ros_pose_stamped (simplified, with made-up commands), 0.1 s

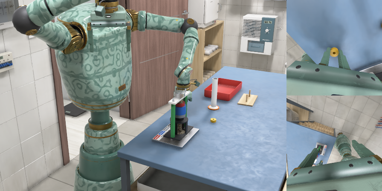R 370 -384 471, 0 0 -100, -84 -54 0, 110. L 390 175 22, 1 1 -100, 74 -67 0, 25. Base. Camera 1056 -1315 753, -48 80 -37, 86 51 -2
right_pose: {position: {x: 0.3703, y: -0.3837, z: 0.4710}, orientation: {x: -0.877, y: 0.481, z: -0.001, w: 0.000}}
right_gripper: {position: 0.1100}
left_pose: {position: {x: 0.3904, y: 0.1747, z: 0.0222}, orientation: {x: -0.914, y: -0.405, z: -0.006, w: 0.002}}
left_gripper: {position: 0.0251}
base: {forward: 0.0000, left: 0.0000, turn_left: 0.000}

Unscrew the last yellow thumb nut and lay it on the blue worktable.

left_pose: {position: {x: 0.3898, y: 0.1744, z: 0.0178}, orientation: {x: -0.914, y: -0.405, z: -0.006, w: 0.002}}
left_gripper: {position: 0.0001}
base: {forward: 0.0001, left: 0.0000, turn_left: 0.000}
